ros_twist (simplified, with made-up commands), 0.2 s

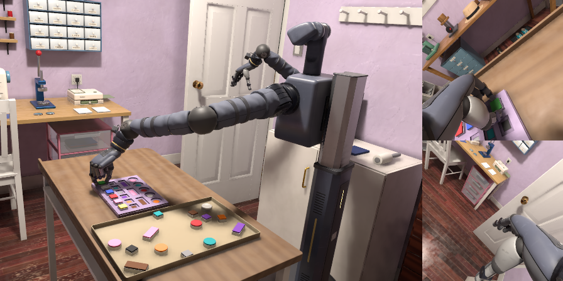R 540 -184 313, 0 0 -100, 100 0 0, 96, tips 15 -12 123, 21 106 124, 4 106 125, -13 107 122, -28 104 102. L 451 720 32, 0 0 -100, -21 -98 0, 12, tips 15 -28 124, 15 -64 125, 7 -45 62, -10 -43 56, -22 -42 51. Camera -648 1389 616, 63 -72 -30, -73 -67 8

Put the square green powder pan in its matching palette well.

right_twist: {linear: {x: 0.000, y: 0.000, z: 0.000}, angular: {x: 0.00, y: 0.00, z: 0.00}}
right_gripper: {position: 0.096}
right_thumb: {thumb_x: 0.000, thumb_y: 0.000, thumb_z: 0.000}
right_index: {index_x: 0.000, index_y: 0.000, index_z: 0.000}
right_middle: {middle_x: 0.000, middle_y: 0.000, middle_z: 0.000}
right_ring: {ring_x: 0.000, ring_y: 0.000, ring_z: 0.000}
right_little: {little_x: 0.000, little_y: 0.000, little_z: 0.000}
left_twist: {linear: {x: 0.001, y: -0.001, z: 0.004}, angular: {x: 0.00, y: 0.00, z: 0.00}}
left_gripper: {position: 0.000}
left_thumb: {thumb_x: -0.004, thumb_y: 0.051, thumb_z: 0.014}
left_index: {index_x: -0.009, index_y: -0.046, index_z: 0.013}
left_middle: {middle_x: 0.000, middle_y: 0.000, middle_z: 0.000}
left_ring: {ring_x: 0.000, ring_y: 0.000, ring_z: 0.000}
left_little: {little_x: 0.000, little_y: 0.000, little_z: 0.000}
